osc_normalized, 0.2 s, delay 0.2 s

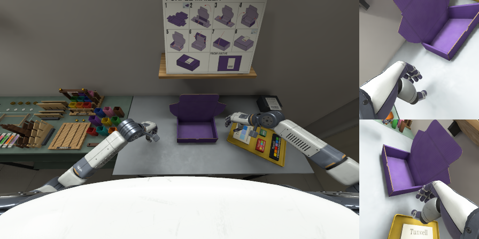R 462 -306 925, 2 1 -100, 70 71 2, 33, tips 15 22 124, 21 71 126, 4 71 125, -13 71 122, -28 73 109. L 405 154 923, -13 5 -99, -93 33 14, 34, tips 15 -22 124, 21 -71 125, 4 -71 125, -13 -71 121, -28 -73 110. Base. Head 0 57. Camera 119 0 1547, 54 0 -84, 0 -100 0

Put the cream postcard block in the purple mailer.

[0.060, -0.117, 0.005, 0.010, -0.006, 0.140, 0.31, 0.000, 0.000, 0.000, 0.000, 0.000, 0.000, 0.000, 0.000, 0.000, 0.000, 0.000, 0.000, 0.000, 0.000, 0.000, 0.000, 0.000, 0.000, 0.000, 0.000, 0.000, 0.30, 0.000, 0.000, 0.000, 0.000, 0.000, 0.000, 0.000, 0.000, 0.000, 0.000, 0.000, 0.000, 0.000, 0.000, 0.000, 0.000, 0.000, 0.000, 0.000, 0.000]
